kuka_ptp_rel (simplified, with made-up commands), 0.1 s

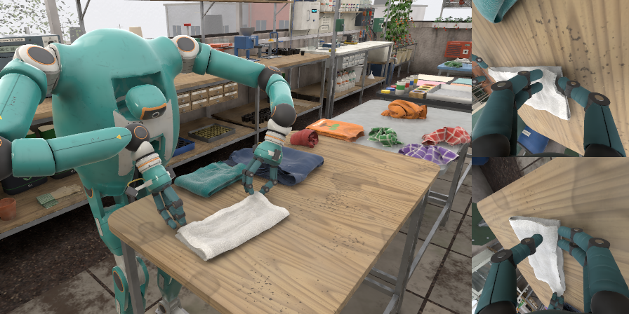R joints 60 49 -74 128 27 -84 -79, 419 -107 841, 56 7 -83, -82 15 -55, 23, tips 0 -21 145, 12 20 146, -12 20 147. L joints 57 59 -59 98 -84 60 111, 452 147 838, 0 -51 -86, 34 81 -48, 24, tips 0 21 146, 12 -20 147, -12 -20 147. Torso joints 482. Base. Camera 1024 -510 1317, -65 65 -39, 71 70 -1

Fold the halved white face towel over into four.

R: PTP_REL {A1 0.23, A2 0.13, A3 0.48, A4 1.97, A5 1.02, A6 -2.02, A7 1.05}
R: GRIP(30.2)
R: SET_index({index_x 0.0, index_y 1.0, index_z 0.0})
R: SET_middle({middle_x 0.0, middle_y 1.0, middle_z 0.1})
L: PTP_REL {A1 0.34, A2 1.45, A3 0.31, A4 0.85, A5 0.36, A6 0.81, A7 0.41}
L: GRIP(30.3)
L: SET_thumb({thumb_x 0.0, thumb_y 1.2, thumb_z 0.1})
L: SET_index({index_x 0.0, index_y -1.0, index_z 0.0})
